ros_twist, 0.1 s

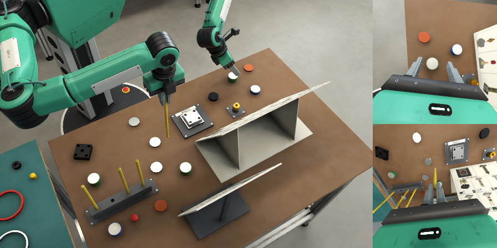R 604 -115 279, -1 -1 -100, 34 94 -1, 9. L 585 304 81, 35 43 -84, 84 -54 7, 64. Camera 1061 -548 1080, -36 42 -83, 76 65 0

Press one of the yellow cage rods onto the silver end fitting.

right_twist: {linear: {x: 0.040, y: 0.275, z: -0.016}, angular: {x: 0.00, y: 0.00, z: 0.00}}
right_gripper: {position: 0.000}
left_twist: {linear: {x: -0.007, y: 0.207, z: 0.003}, angular: {x: 0.39, y: -0.27, z: -1.33}}
left_gripper: {position: 0.064}
